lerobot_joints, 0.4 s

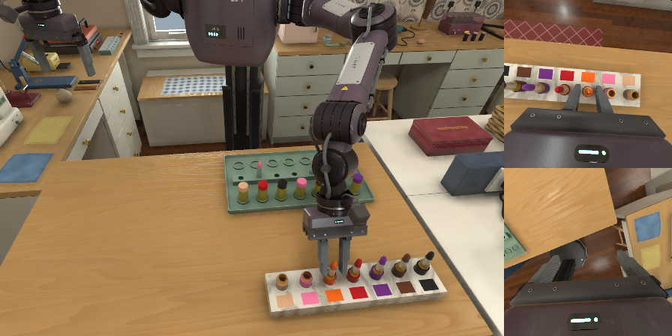R joints -16 140 24 107 -73 45 132, 446 -323 1184, 0 0 -100, 0 -100 0, 110. L joints 95 35 -116 57 -51 -3 -47, 726 350 957, 46 14 -88, 29 -96 0, 28. Torso joints 770. Base. Camera 1072 243 1500, -74 -13 -66, -18 98 1
{"right_j1.pos": -15.9, "right_j2.pos": 140.0, "right_j3.pos": 24.3, "right_j4.pos": 106.5, "right_j5.pos": -72.9, "right_j6.pos": 45.0, "right_j7.pos": 132.0, "right_grip.pos": 100, "left_j1.pos": 95.4, "left_j2.pos": 35.2, "left_j3.pos": -115.9, "left_j4.pos": 57.1, "left_j5.pos": -51.1, "left_j6.pos": -3.3, "left_j7.pos": -47.3, "left_grip.pos": 25, "t1.pos": 770.1, "forward.pos": 0.0, "left.pos": 0.0, "turn_left.pos": 0.0}

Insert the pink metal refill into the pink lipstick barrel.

{"right_j1.pos": -15.9, "right_j2.pos": 139.9, "right_j3.pos": 24.4, "right_j4.pos": 106.7, "right_j5.pos": -72.8, "right_j6.pos": 44.9, "right_j7.pos": 132.1, "right_grip.pos": 100, "left_j1.pos": 103.9, "left_j2.pos": 38.6, "left_j3.pos": -115.8, "left_j4.pos": 66.2, "left_j5.pos": -58.2, "left_j6.pos": -3.8, "left_j7.pos": -43.9, "left_grip.pos": 25, "t1.pos": 770.7, "forward.pos": 0.0, "left.pos": 0.0, "turn_left.pos": 0.0}
